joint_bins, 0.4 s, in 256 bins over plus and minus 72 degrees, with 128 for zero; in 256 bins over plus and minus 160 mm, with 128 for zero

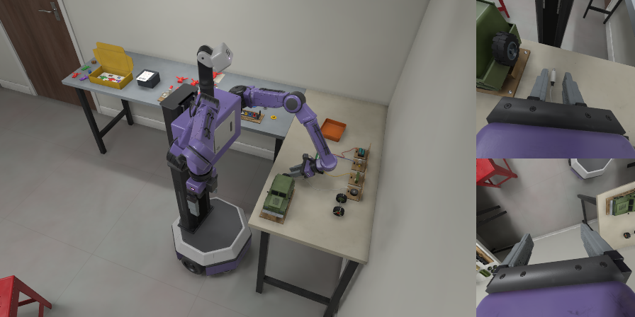R joints 159 -15 -67 84 69 -125 -17, 354 -476 1262, 0 0 -100, 0 100 0, 94. L joints 106 8 18 68 32 -111 58, 430 171 823, -78 -17 -60, -22 98 0, 31. Torso joints 706. Base. Camera 785 -1008 2134, -35 61 -71, 87 50 0

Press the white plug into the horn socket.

128 128 128 128 128 128 128 255 125 127 128 128 126 132 125 83 128 128 128 128
